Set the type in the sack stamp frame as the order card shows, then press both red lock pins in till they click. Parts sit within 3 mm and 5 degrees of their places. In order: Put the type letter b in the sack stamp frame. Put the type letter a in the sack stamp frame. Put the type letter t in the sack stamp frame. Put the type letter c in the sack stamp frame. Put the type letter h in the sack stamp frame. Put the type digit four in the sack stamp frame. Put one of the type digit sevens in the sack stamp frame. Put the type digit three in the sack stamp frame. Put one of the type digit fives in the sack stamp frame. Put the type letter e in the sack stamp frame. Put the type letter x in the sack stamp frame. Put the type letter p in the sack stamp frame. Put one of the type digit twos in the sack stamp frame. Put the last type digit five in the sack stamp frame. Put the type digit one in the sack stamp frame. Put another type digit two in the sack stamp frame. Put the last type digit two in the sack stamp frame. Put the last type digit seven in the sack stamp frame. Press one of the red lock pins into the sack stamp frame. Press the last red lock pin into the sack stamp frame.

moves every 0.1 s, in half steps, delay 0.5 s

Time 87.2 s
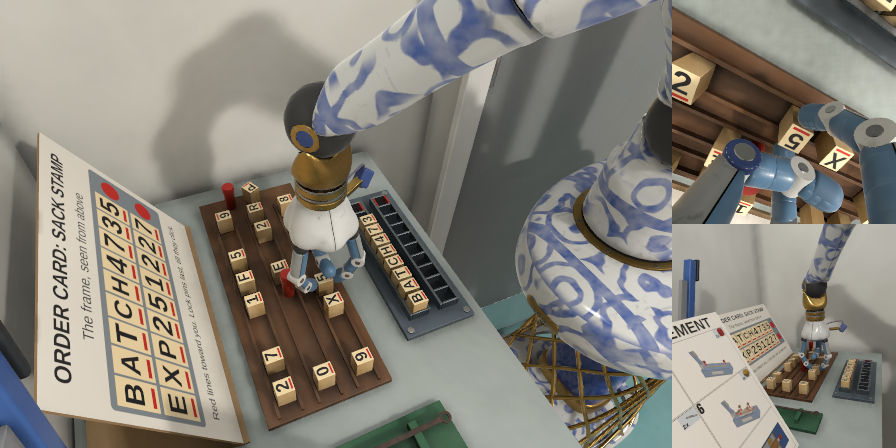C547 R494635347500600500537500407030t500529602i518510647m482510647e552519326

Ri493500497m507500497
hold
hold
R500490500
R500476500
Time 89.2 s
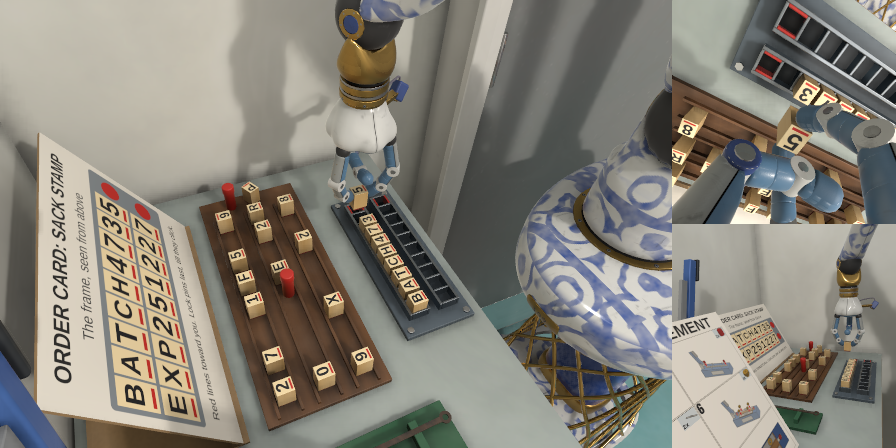C547 R507621376500600500538500408029t500529602i517509647m483509646e561507341

hold
R498510499500502500500
R498520499499504498500
R498524501499502498500
R498522501
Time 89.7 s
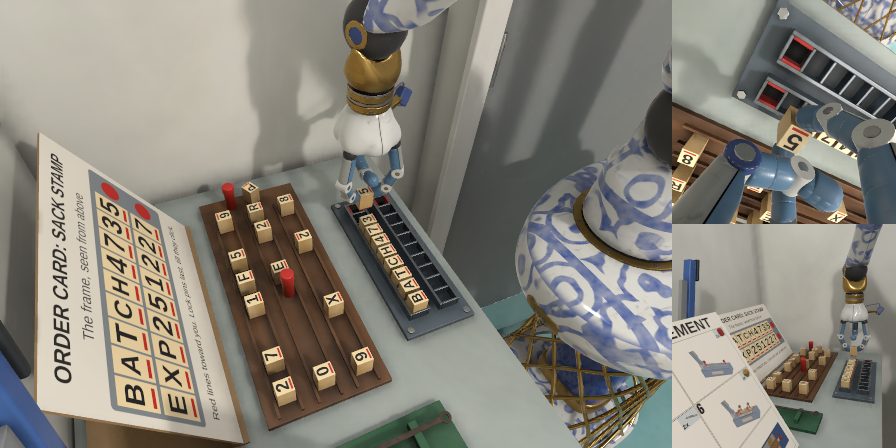C547 R509626380500600501538501408029t500529602i517509647m483509646e557509343

R501518502
R500514500
R500514500
R500514500
R500514500
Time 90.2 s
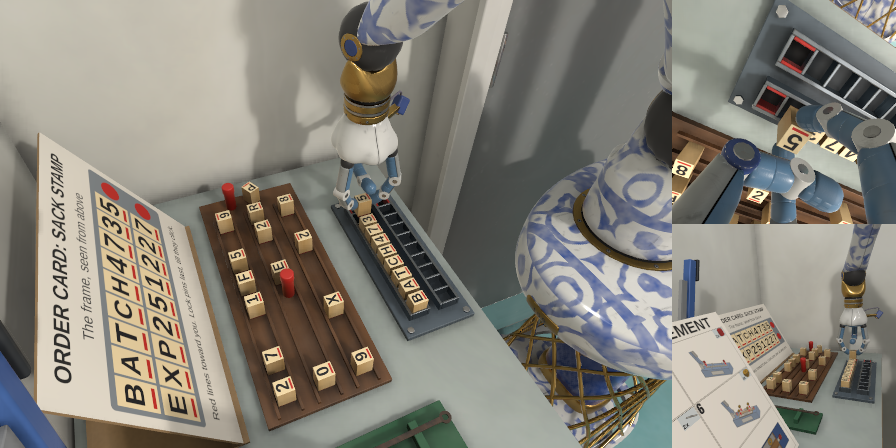C547 R508630380501600501537500407029t500529602i517509647m483509646e555511343

R500512500
hold
R500502500
hold
hold
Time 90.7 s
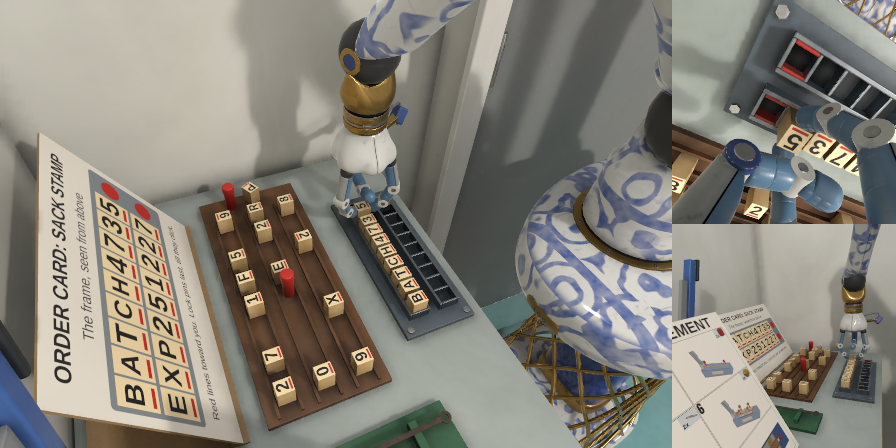C547 R508634380501600501537500407029t500529602i517509647m483509646e552513343

Ri506504500m496502500
Ri508505499m493504500
Rm491505500
Ri505502500m495503500
Ri500500501m501500500
Ri498499501
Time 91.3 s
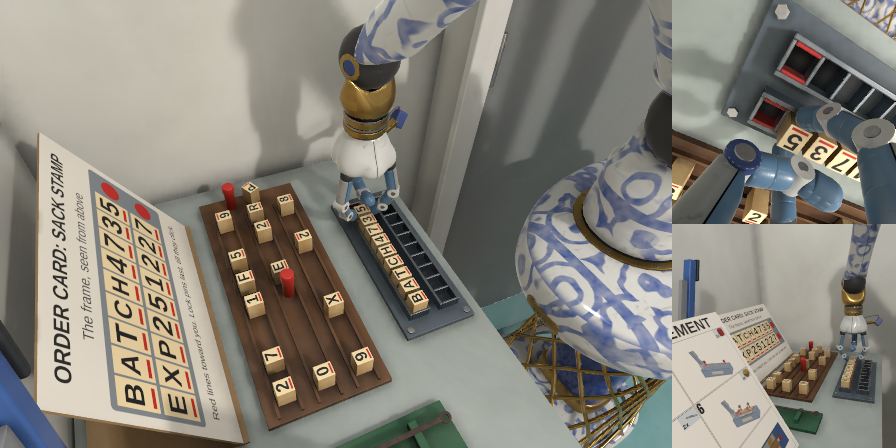C547 R508635380501600501537500407029t500529602i517509647m483509646e551513343

hold
Ri498499500
hold
hold
R500486500
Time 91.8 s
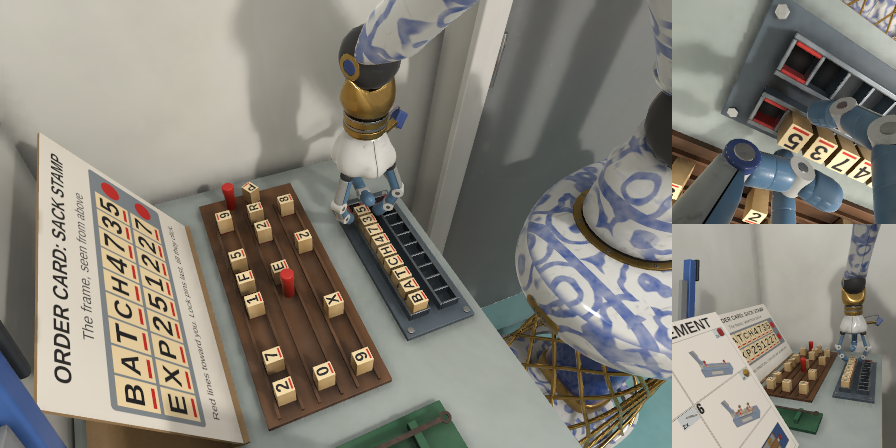C547 R508635380501600501537500407040t500529602i524514646m475513646e551513343

R498470499
R486450487
R469438471
R446450449
R427470433500500500500
R416490424
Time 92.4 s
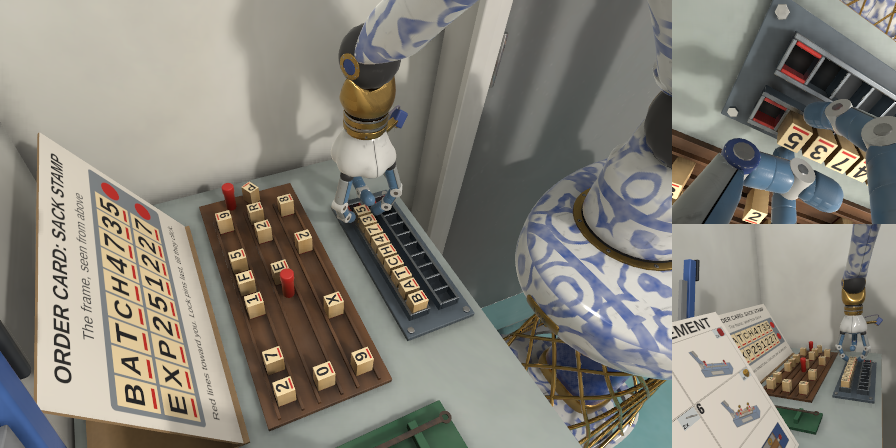C547 R508634380501600501537500407036t500529602i522513647m478512646e551513343

R416500422498500501500e464540462
R421510427e462544463
R429520435499500502500e465544471
R453526457e472534483
R476524480e481522491
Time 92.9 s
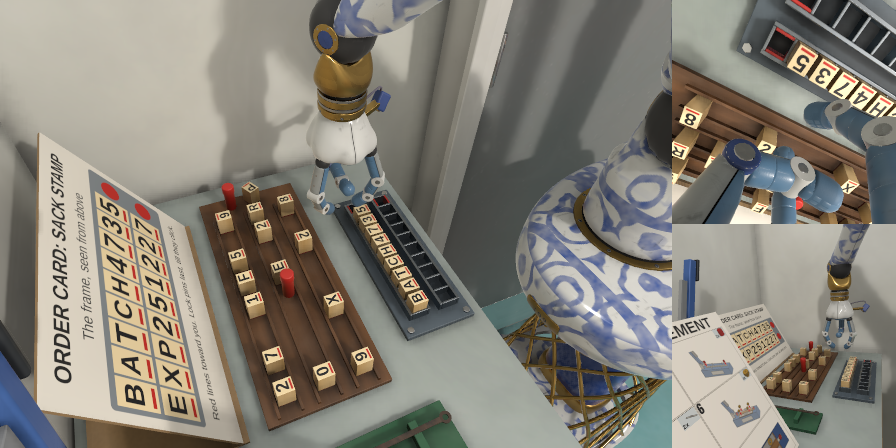C547 R498622370501600501537501407036t500529602i522513647m478512646e555512339

R492514494
R499506498
hold
hold
R500508500
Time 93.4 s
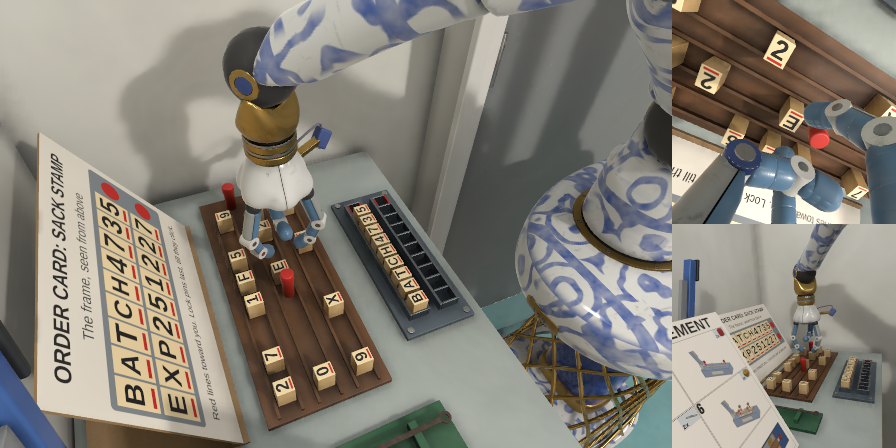C547 R479625353501600501537501407036t500529602i522513647m478512646e546522330

R500518500
R500526500
R500526500
R499522498
R500518500
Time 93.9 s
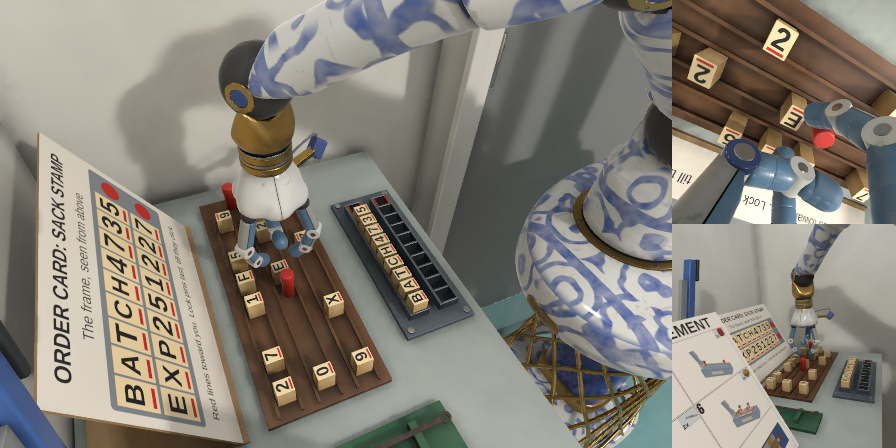C547 R478627352500600500537500407036t500529602i522513647m478512646e545524330

R500512500
R500508500
R500504500
hold
hold
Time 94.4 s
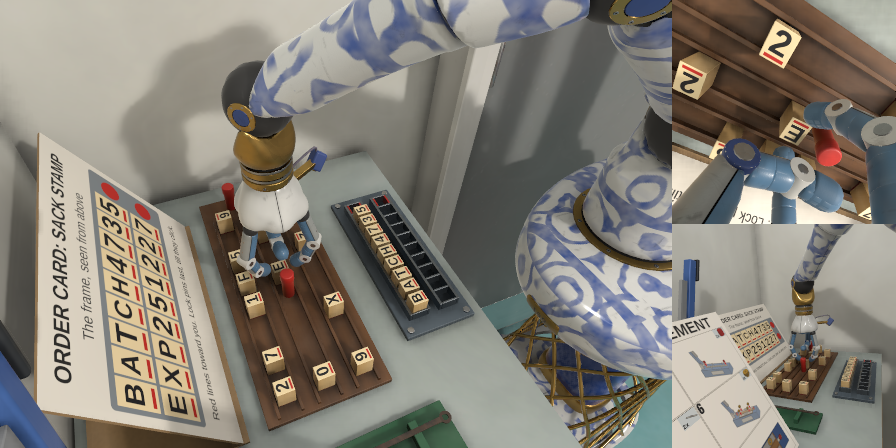C547 R478633352500600500537500407036t500529602i522513647m478512646e543526330

Ri495497500m505497501
hold
hold
hold
Ri498499500m503499499
Ri496498499m505499498
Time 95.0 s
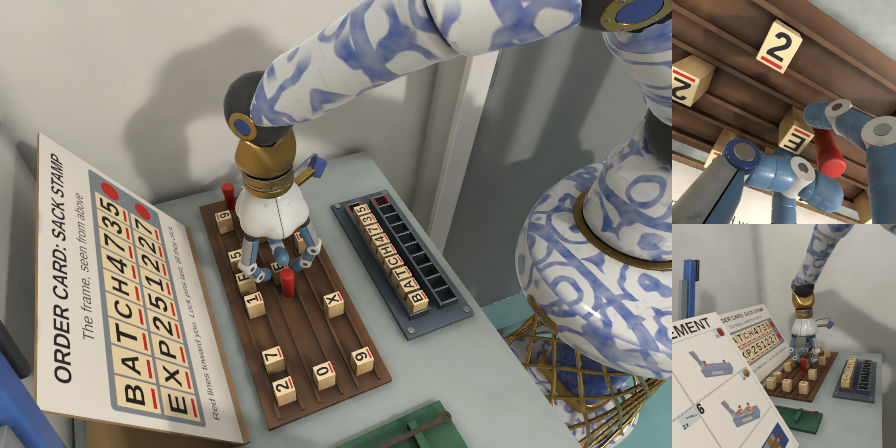C547 R478635352500600500537500407036t500529602i522513647m478512646e542527330

Ri495498498m506499497
Ri494498498m507499497
Ri494499497m507499497
Ri493500497
hold
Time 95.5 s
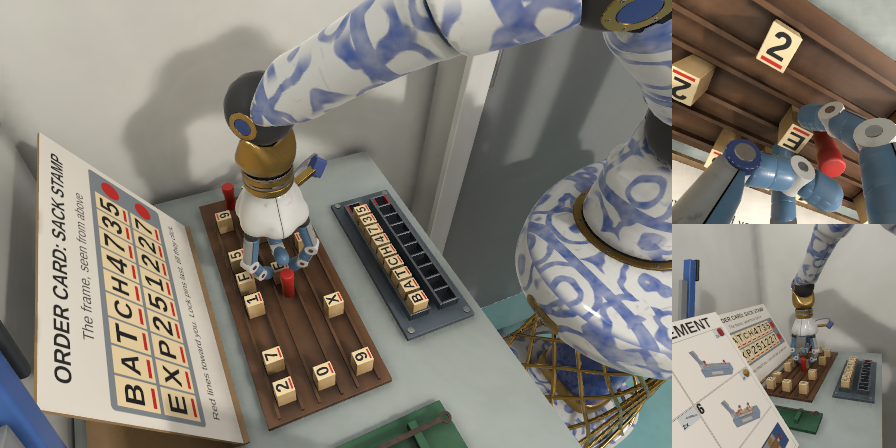C547 R478635352500600500537500407030t500529602i518510647m482510647e542527330

hold
R500486500
R500470500
R500442500e523476502
R508422500e534466501
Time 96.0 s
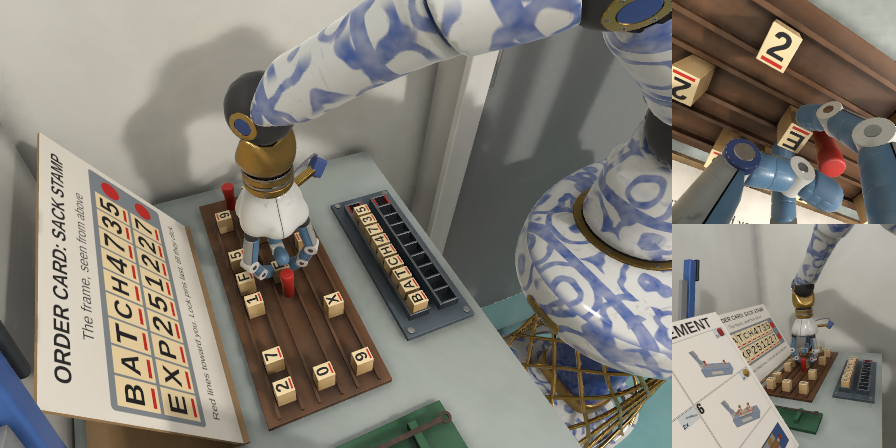C547 R478635352500600500537500407029t500529602i517509647m483509646e542527330

R542430494e554452499
R582456487499500498500e572442498
R605478483e581442500
R613492480
R615500480501500496500
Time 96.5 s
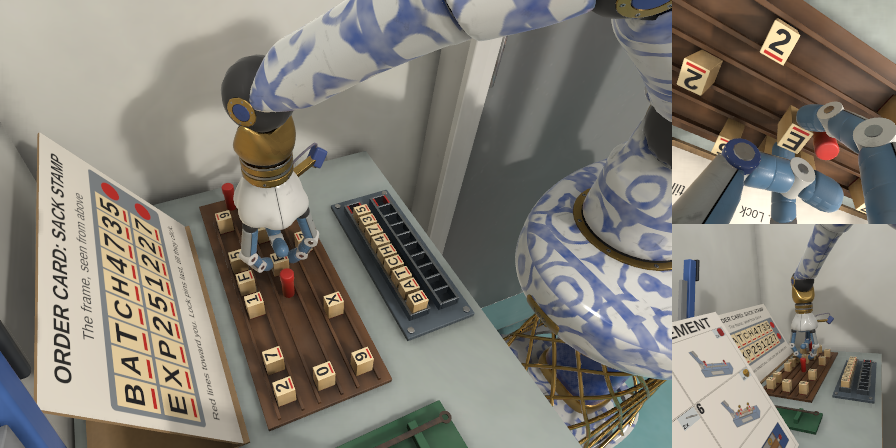C547 R478629352500600500537500407029t500529602i517509646m483509646e544524330

R615502480
R615504480501500496500
R615508480501502496500e576466534
R603520481
R589530483501500496500
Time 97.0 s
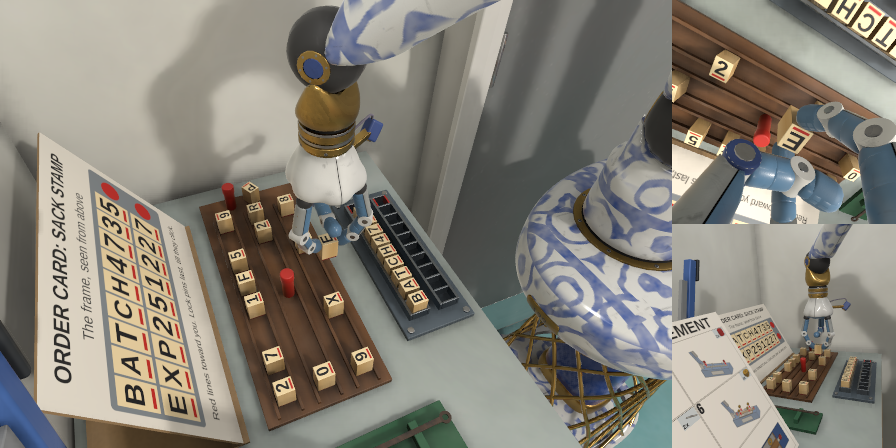C547 R498618349499600500537500407029t500529602i517509646m483509646e563509331

R557532490
R529528494
R510516497
R502506501
hold
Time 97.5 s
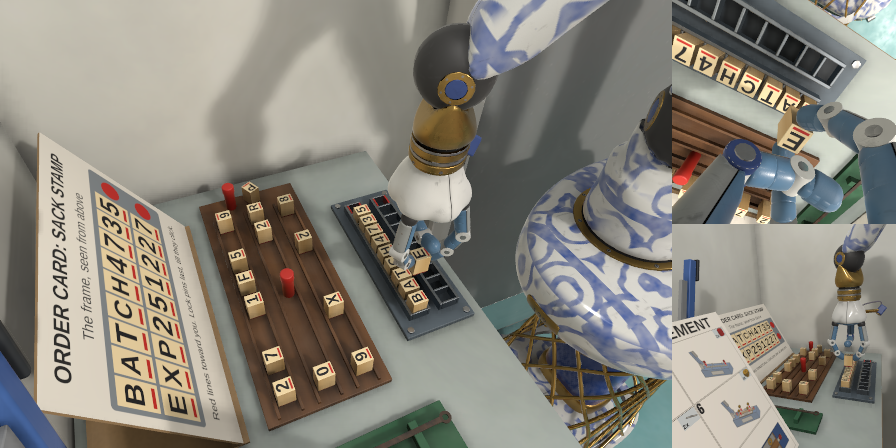C547 R527620344501600501536500407029t500529602i517509646m483509646e583499340

R500500500
hold
R504502505498498501500
R507506509
R504510507499498502500
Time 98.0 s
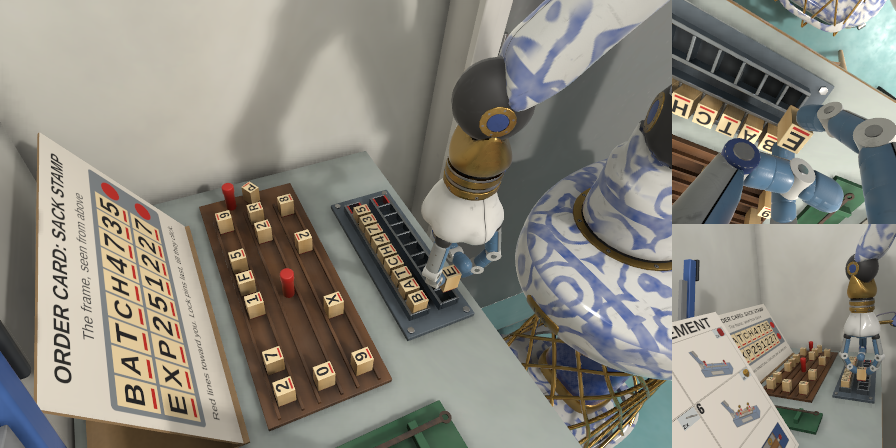C547 R535626343503600501536500407029t500529602i517509646m483509646e584499340

R502516501
R502520499500500500500
R500520500
R498518501
R500514500
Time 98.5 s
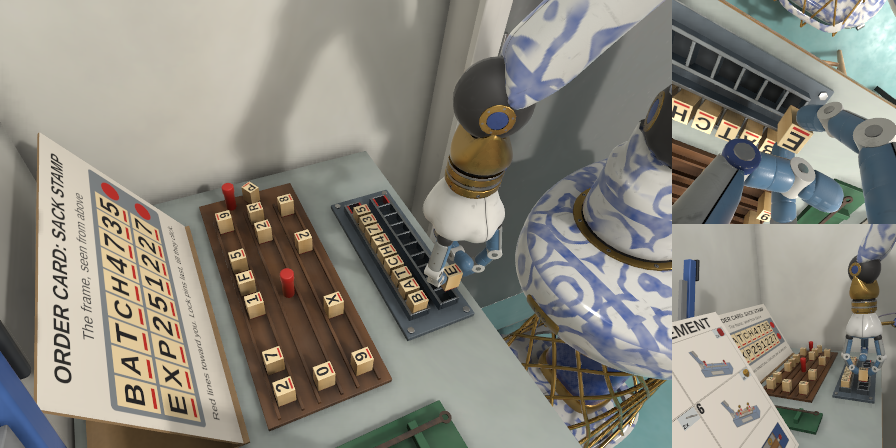C547 R536627344502600500537499407029t500529602i517509646m483509646e584499340

R500512500
R500512500
R500512500
R500510500
hold
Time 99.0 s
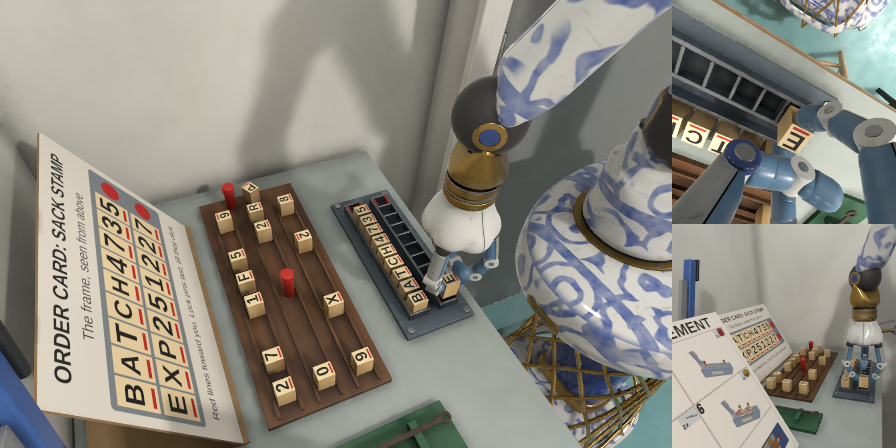C547 R536632344502600500538499407029t500529602i517509646m483509646e580501337

hold
R500500500
hold
Ri504502500m494503500
Ri507504500m492505499
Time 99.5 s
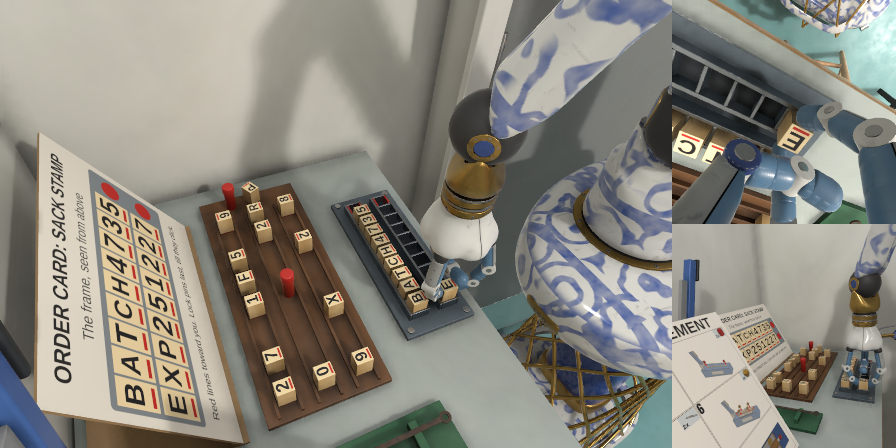C547 R536635344502600500538499407029t500529602i517509646m483509646e577502336

Ri509505500
Ri504503500m495503500
Ri499500500m499500501
Ri497498500m501499503
Ri497498500m504497502
Rm505496502
Rm504497500
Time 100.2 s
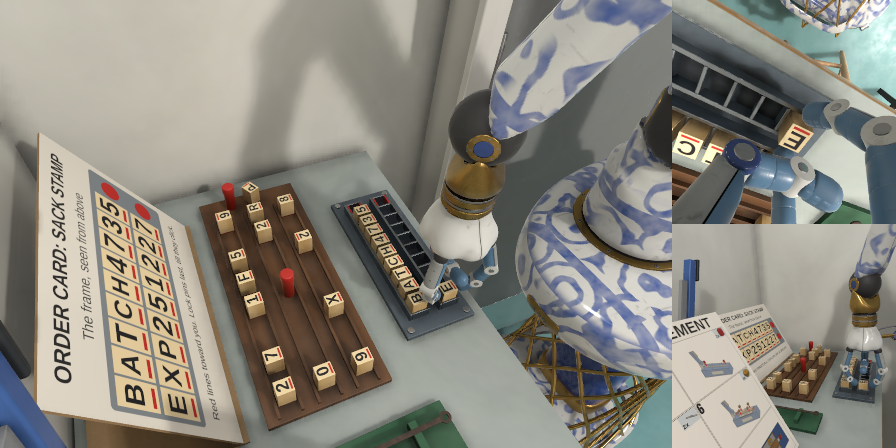C547 R536635344502600500538499407037t500529602i523512646m478513645e576502336

Rm500500499
Rm498502499
hold
Ri500501500m498502500
R500498500
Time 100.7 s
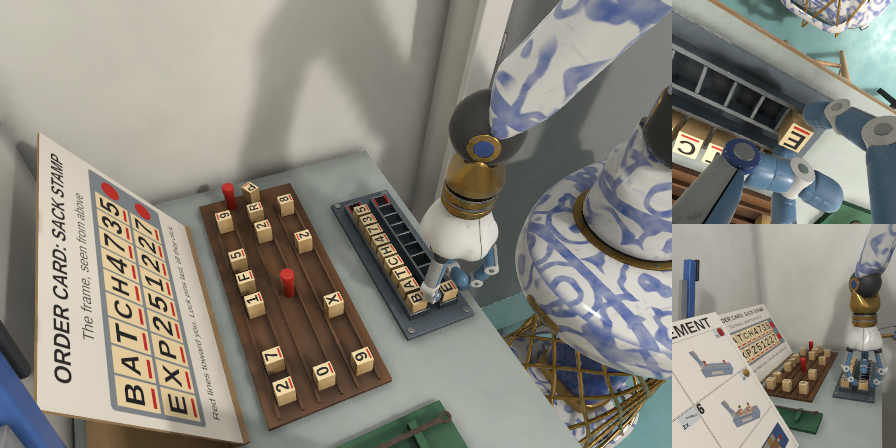C547 R536635344502600500538499407035t500529602i521512646m480511648e576502336

R500486500
R496472501
R480454497e530488512
R459442495e526492509
R429452491500502500500e496506487
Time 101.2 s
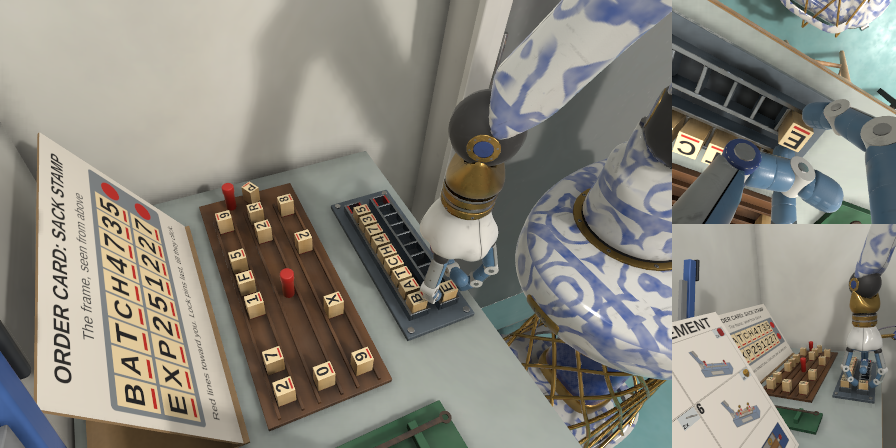C547 R536635344502600500538499407035t500529602i521512646m479512647e576502336

R405472487501504502500e459522460
R389488484e437536447
R389500484501502502500
R399512487
R411520488499502502500
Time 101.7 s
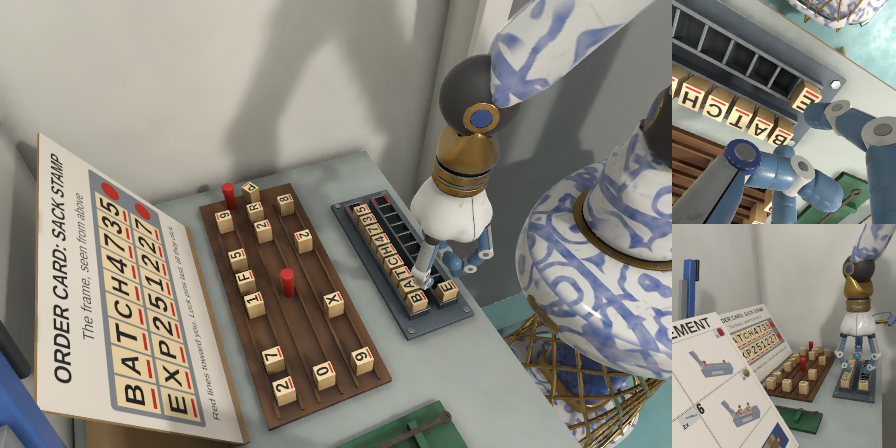C547 R530624343502600500538499407036t500529602i521513646m479512647e582500339

R441524492
R470522496499502504500
R491514498
hold
R501500502500500500500
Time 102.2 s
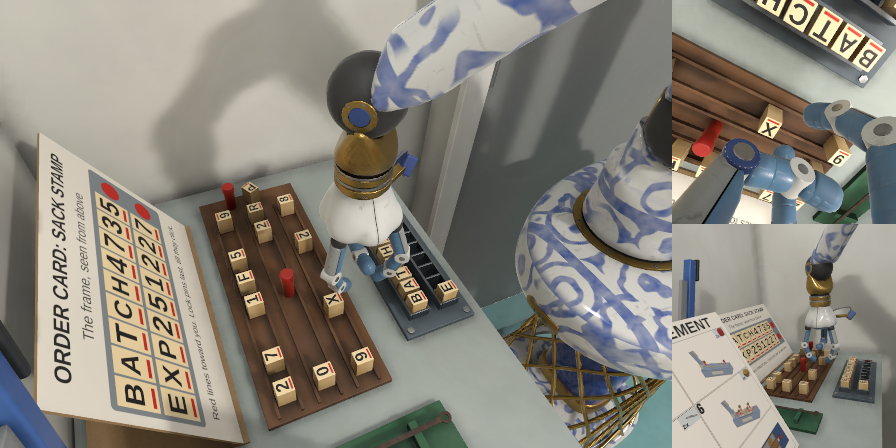C547 R503624339502600500535500407036t500529602i521513646m479512647e567509327

hold
R500500500
R500502500
R501510502500496500500
R499518504500494500500
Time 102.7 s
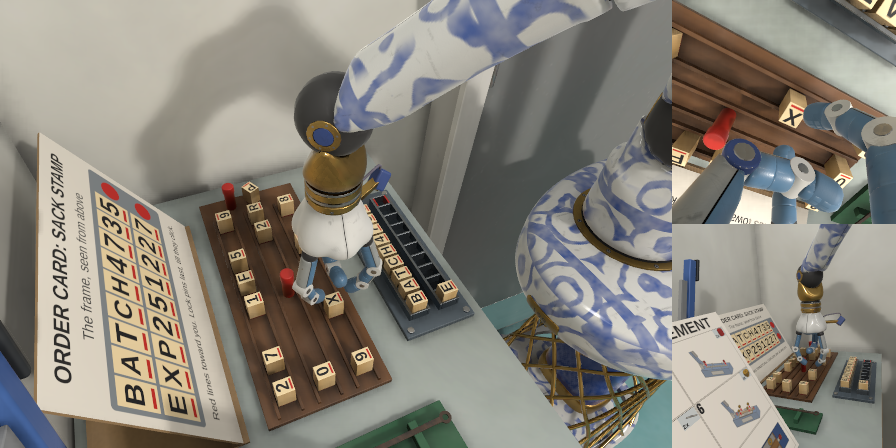C547 R497628338500600500534500406036t500529602i521513646m479512647e560514325

R499522502
R500524500500498500500e489512491
R500522500
R500518500
R500512500
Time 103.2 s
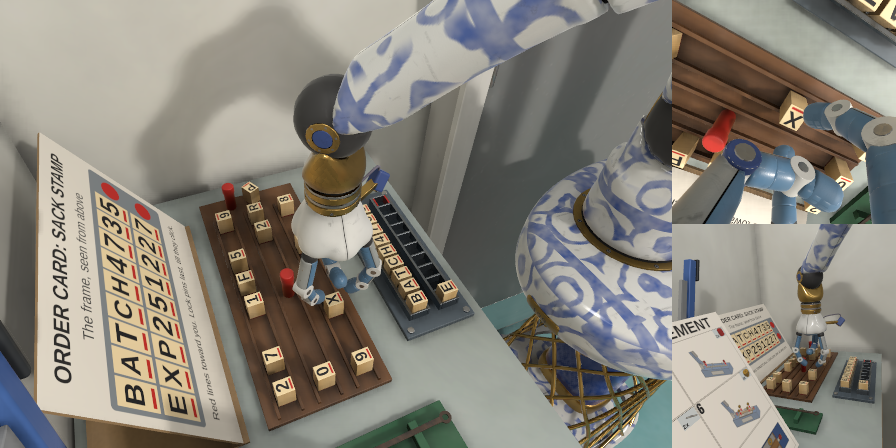C547 R497629338500600500536500407036t500529602i521513646m479512647e559515325

R500508500
R500504500
R500502500
hold
hold
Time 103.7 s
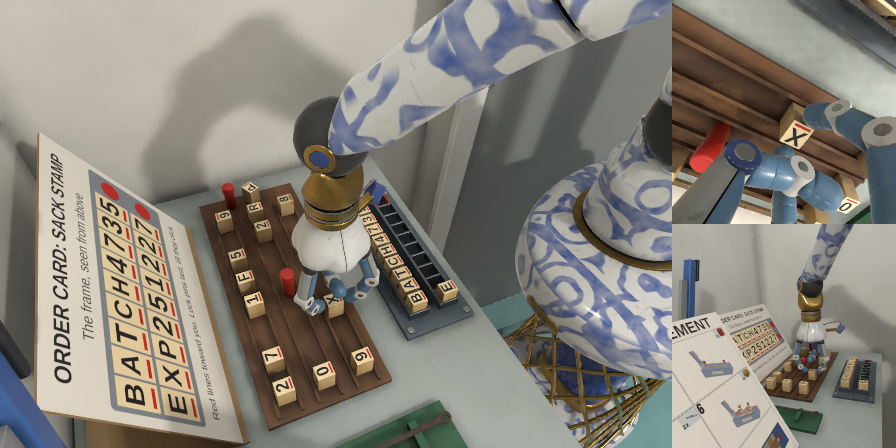C547 R497634339500600500537500407036t500529602i521513646m479512647e556517324

Ri496497500m505497500
hold
Ri496497500m504498500
hold
Ri496498500m502499499
Ri495498500m503499499
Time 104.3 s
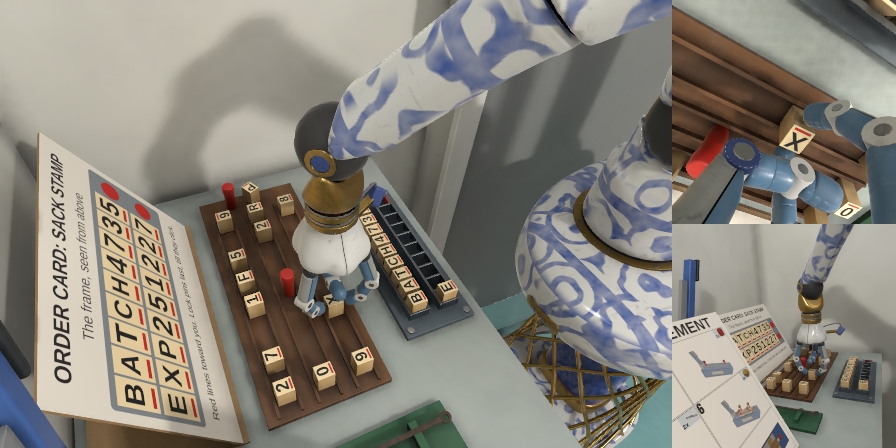C547 R497635339500600500537500407035t500529602i521513646m479512647e555518324

Ri493498499m504498498
Ri493499498m505498498
Ri493500497m506499497
Ri493500496m508499497
hold
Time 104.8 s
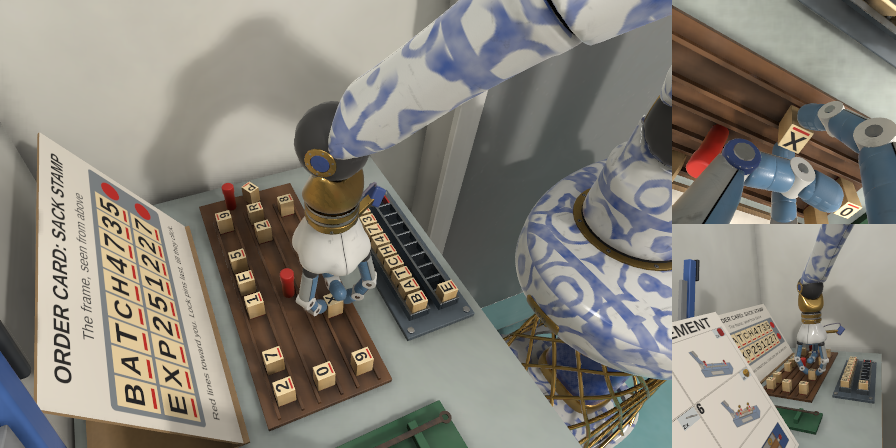C547 R497635339500600500537500407030t500529602i518509647m482510647e556518324

hold
R500488500
R500474500
R500450500
R505430503
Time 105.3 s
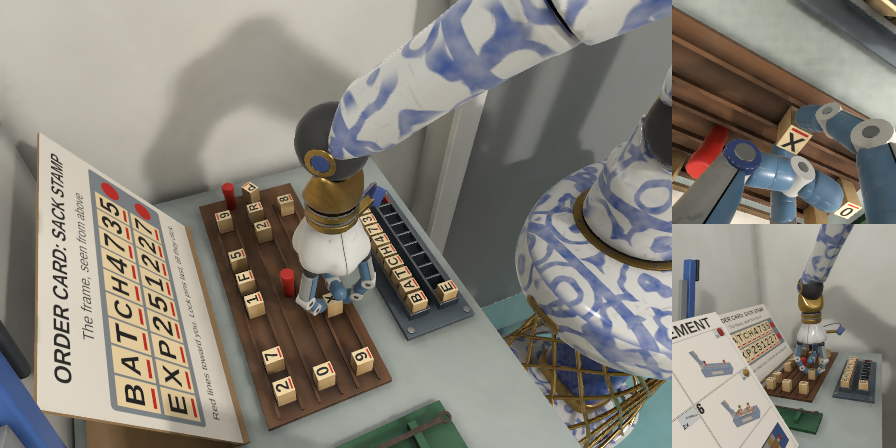C547 R497635339500600500537500407029t500529602i516509647m483509646e556518324

R532432510e555460518
R561446518501500502500e569454524
R585470522502500501500
R597488527502500501500
R601502527
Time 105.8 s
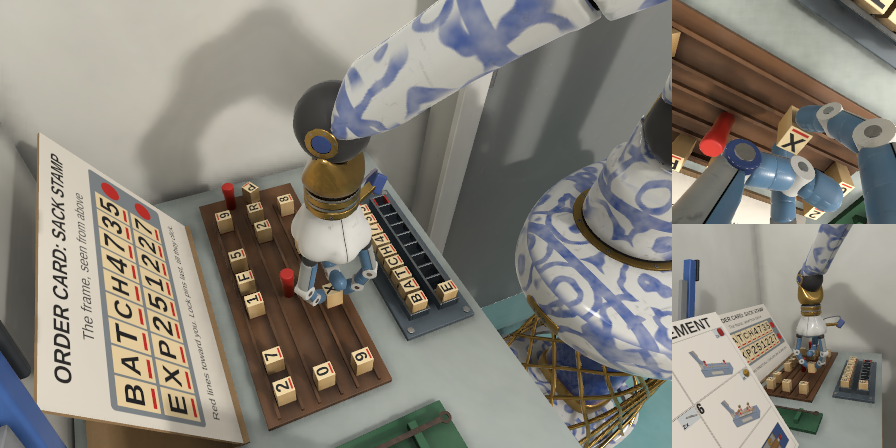C547 R497628339500600500537500407029t500529602i517509646m483509646e558515325

R601508527502500499500
R590522524
R574532519502500499500
R547534512
R520526505502500499500e493504481
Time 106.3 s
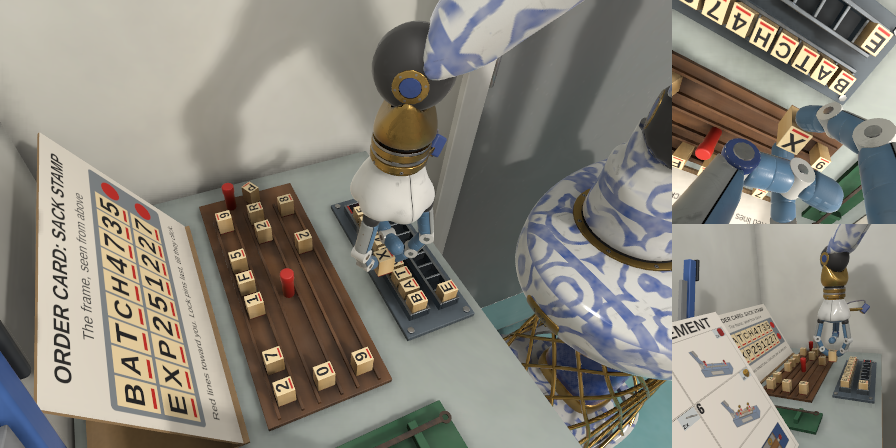C547 R516618344497600501537501407029t500529602i517509646m483509646e576503334

R505516503e492506477
Re497502490
hold
hold
R499510498496498501500
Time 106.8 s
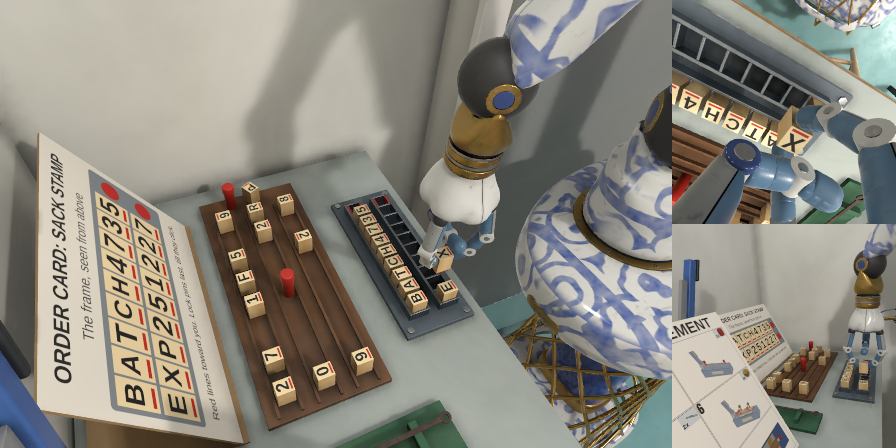C547 R534624349497600501537503407029t500529602i517509646m483509646e586498346

R499520498493498504500
R500524500
R500522500
R500518500
R500514500
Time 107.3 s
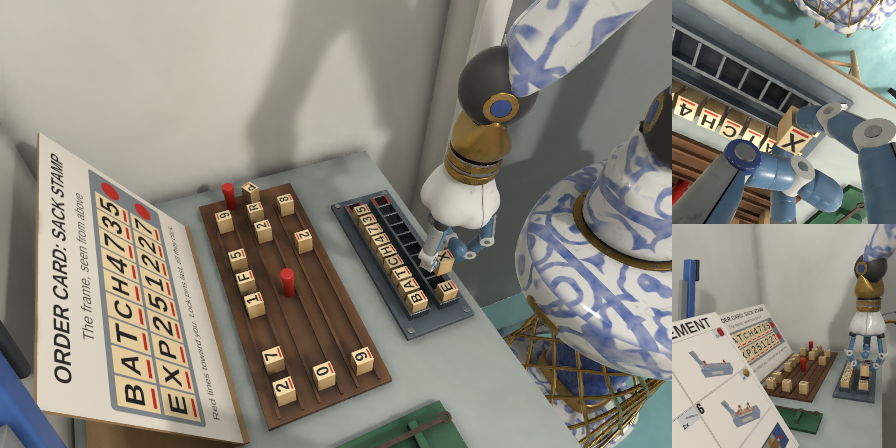C547 R534626349497600502538503407029t500529602i517509646m483509646e585498343

R500514500
R500514500
R500512500
R500510500
hold
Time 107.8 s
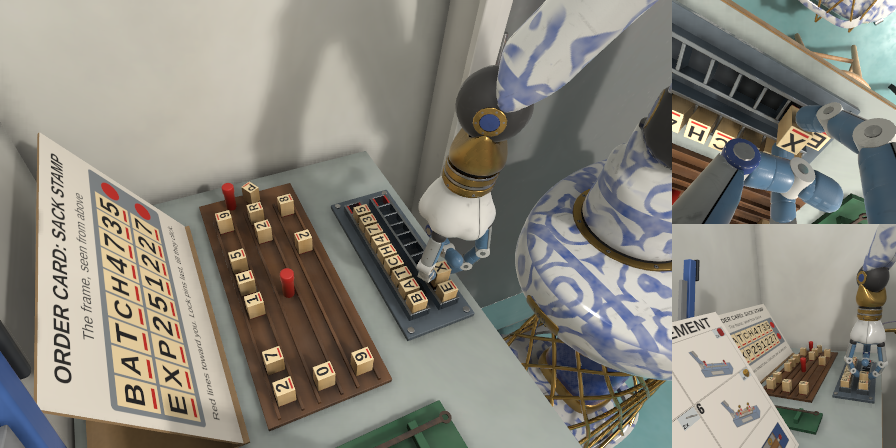C547 R534632349495600499538501408029t500529602i517509646m483509646e580500341

hold
hold
Ri506503500m496502500
Ri508505499m493504500
Rm491505500
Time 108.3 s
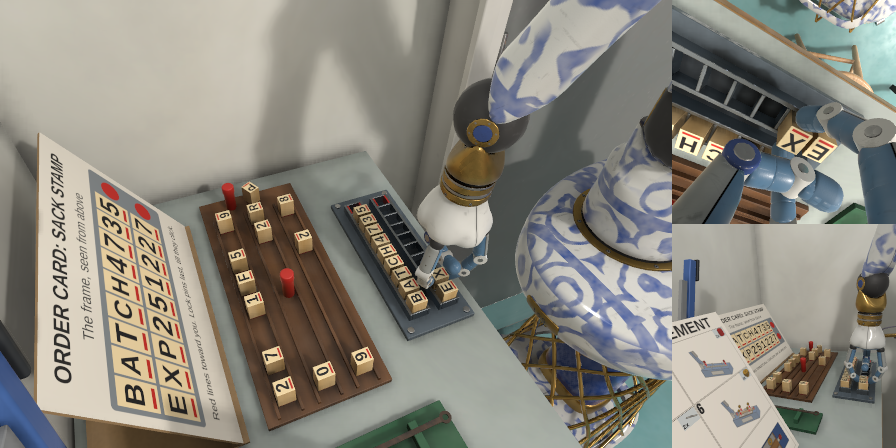C547 R534635349495600499538501408029t500529602i517509646m483509646e576501339

Ri505503500m495503500
Ri500500501m500501500
Ri498499501m503499501
Rm506498501
Ri498499500m504498501
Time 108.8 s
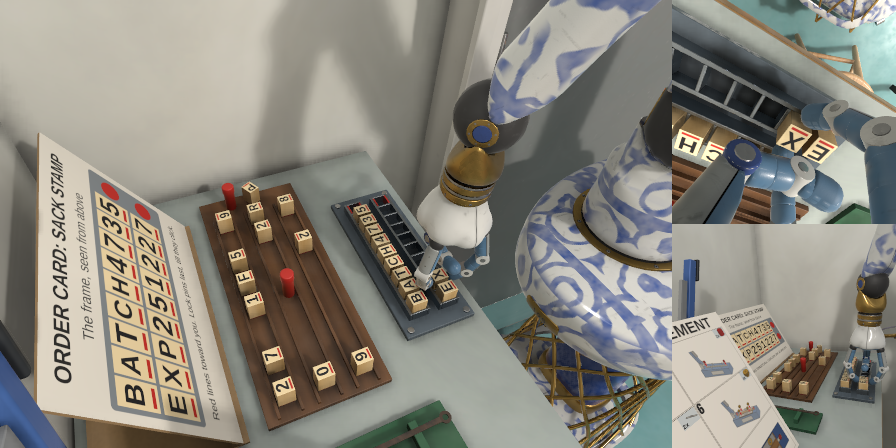C547 R534635349495600499538501408035t500529602i522512646m479511646e576501339

Rm501499500
Rm499501499
Rm498501499
hold
hold
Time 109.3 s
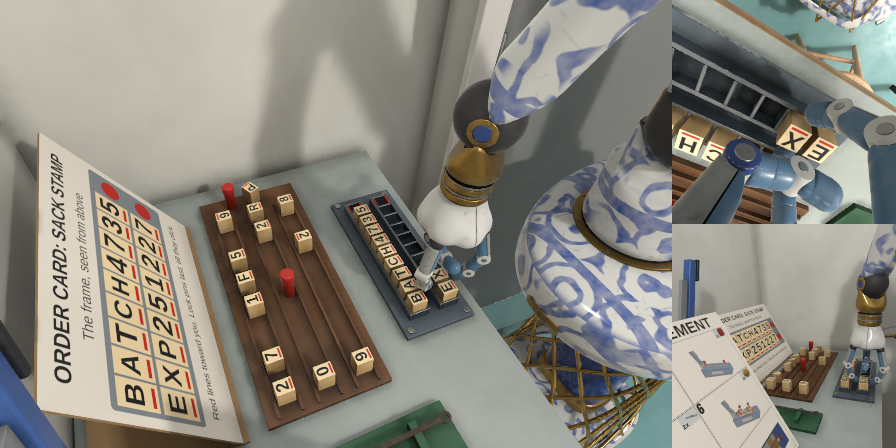C547 R534635349495600499538501408036t500529602i522513646m480512647e576501339

R500488500
R499474502
R488454508500504500500
R472442518499512498500
R451450533501524498500e501498498
R432468544501532498500e467514472
R422484549502536499500e442526463
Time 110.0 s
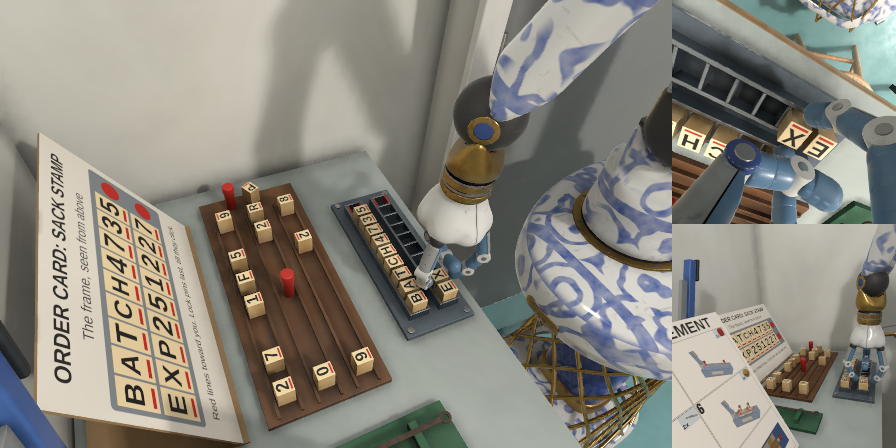C547 R534633349495600499538501408036t500529602i522512646m479512646e577501340

R421492552500536500500e430532466
R421496552500536500500e426536473
R422500549500536500500
R422500549500536500500
R423498551500536500500
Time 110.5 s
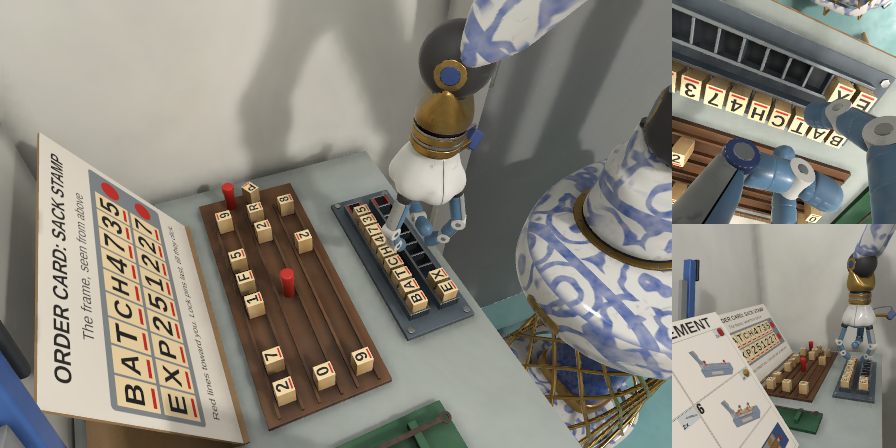C547 R522622356497600500521500402036t500529602i522512646m479512646e580500341

R423498551500536500500
R422500549500536500500e430552503
R422500549500536500500e431556507
R422500549500536500500
R423502551501536502500
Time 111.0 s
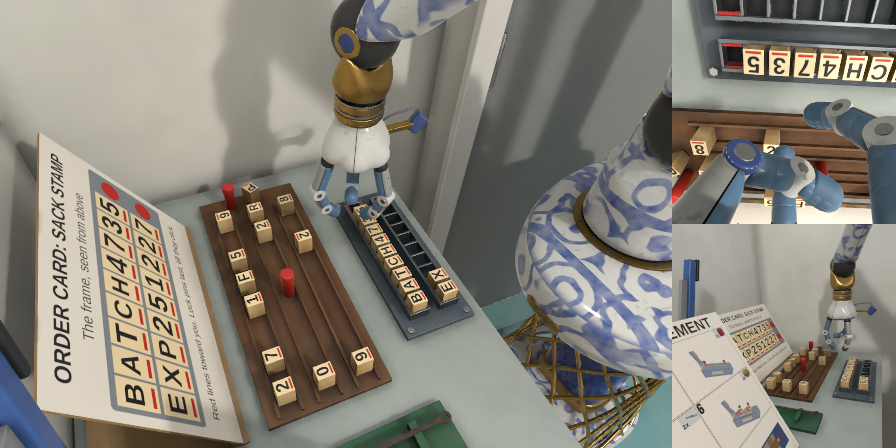C547 R502622369498600500488500401036t500529602i522512646m479512646e561510335

R425506550501536502500
R430512545499534502500
R438518538499528502500
R458520527499520502500
R479520514501510502500
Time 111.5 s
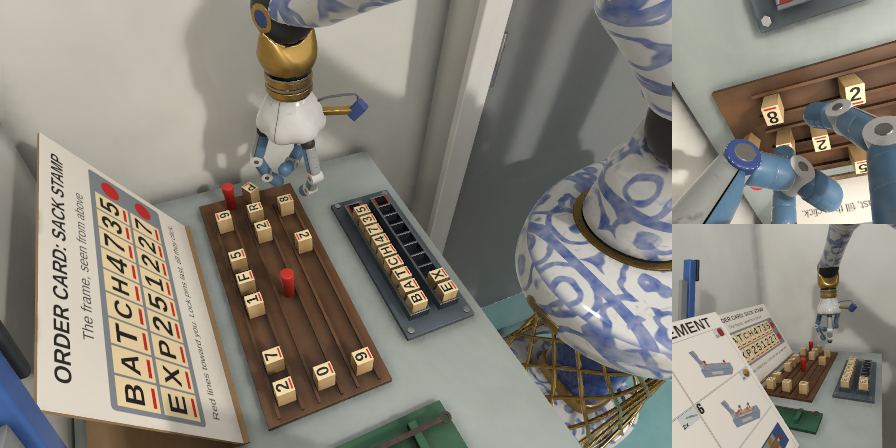C547 R481622382500600501456501410036t500529602i522512646m479512646e542524337

R493512504501504502500
hold
hold
R500498500
hold
